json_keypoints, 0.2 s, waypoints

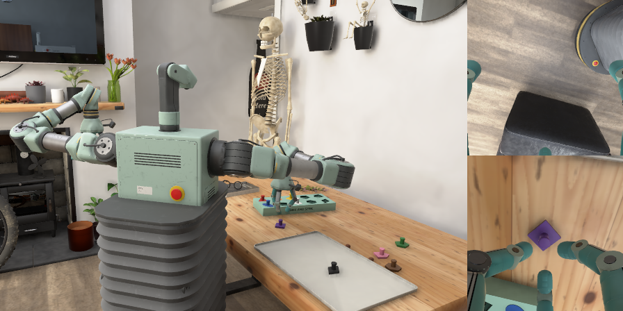R 422 -309 78, 0 0 -100, -33 94 0, 32, tips 0 -24 147, 21 12 147, -21 12 147. L 277 458 286, 0 0 -100, 0 -100 0, 142, tips 0 82 147, 71 -41 147, -71 -41 147. Base. Camera -1037 -480 609, 95 25 -21, 25 -97 2
{"right": {"points": [422.2, -309.5, 198.3, 431.0, -333.9, 78.3, 413.9, -284.6, 78.3], "thumb": [0.0, -24.2, 146.6], "index": [20.9, 11.9, 146.6], "middle": [-20.9, 11.7, 146.6]}, "left": {"points": [277.6, 458.4, 406.4, 277.2, 377.4, 286.4, 277.2, 539.5, 286.5], "thumb": [0.0, 82.0, 146.6], "index": [71.1, -41.0, 146.5], "middle": [-71.1, -41.0, 146.5]}, "base": [0.0, 0.0, 0.000]}

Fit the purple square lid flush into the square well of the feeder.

{"right": {"points": [423.5, -308.5, 188.8, 432.3, -332.9, 68.8, 415.2, -283.6, 68.8], "thumb": [0.0, -23.6, 146.3], "index": [21.1, 11.7, 146.6], "middle": [-21.0, 11.6, 146.5]}, "left": {"points": [277.2, 458.2, 406.5, 277.0, 377.3, 286.5, 277.0, 539.4, 286.6]}, "base": [-0.1, -0.1, 0.000]}
